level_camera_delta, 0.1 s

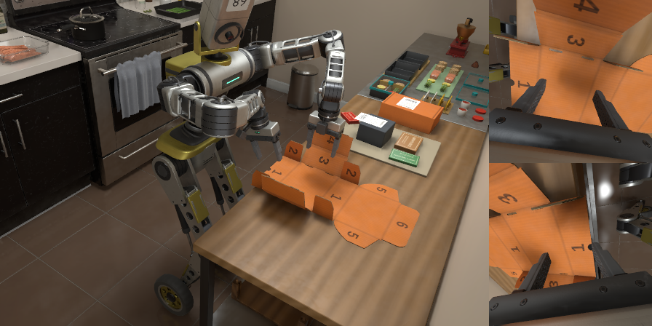R 134 744 1163, 34 94 -5, -79 31 52, 70. L 311 718 1187, 0 100 -1, 84 0 -55, 80. Base. Camera 1684, 4 56 83, 100 -7 0

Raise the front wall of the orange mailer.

R500525500497500496500 L502534496500500500509 B500500500
